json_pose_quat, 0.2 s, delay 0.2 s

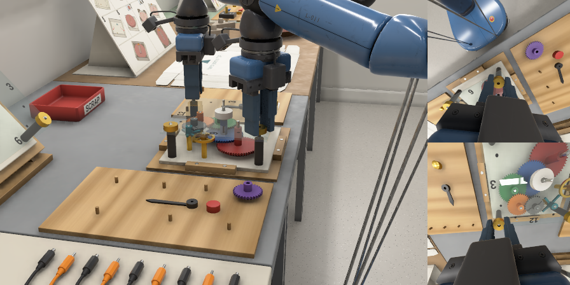R 486 -81 88, 0 0 -100, -10 100 0, 24. L 326 79 88, 0 0 -100, 67 74 0, 23. Base. Camera 205 939 440, 21 -89 -40, -97 -22 -1
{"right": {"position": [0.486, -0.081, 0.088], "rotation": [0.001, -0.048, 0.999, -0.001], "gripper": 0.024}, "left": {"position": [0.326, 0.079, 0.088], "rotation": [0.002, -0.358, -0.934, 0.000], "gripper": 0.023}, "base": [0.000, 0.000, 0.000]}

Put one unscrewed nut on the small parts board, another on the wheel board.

{"right": {"position": [0.486, -0.081, 0.093], "rotation": [0.001, -0.047, 0.999, -0.001], "gripper": 0.000}, "left": {"position": [0.326, 0.079, 0.093], "rotation": [-0.002, -0.358, -0.934, 0.000], "gripper": 0.000}}
